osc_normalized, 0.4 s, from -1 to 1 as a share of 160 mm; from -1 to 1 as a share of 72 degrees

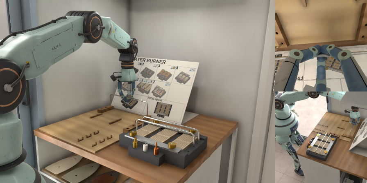R 657 168 85, 2 0 -100, 57 82 1, 0, tips 0 -7 147, 6 4 147, -6 4 147. Base. Camera -246 -577 405, 77 59 -24, 61 -79 2

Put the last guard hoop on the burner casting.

[-0.135, -0.186, 0.286, 0.000, 0.000, 0.000, 0.98, 0.000, 0.042, -0.019, -0.053, -0.026, -0.032, 0.054, -0.027, -0.032, 0.000, 0.000, 0.000]
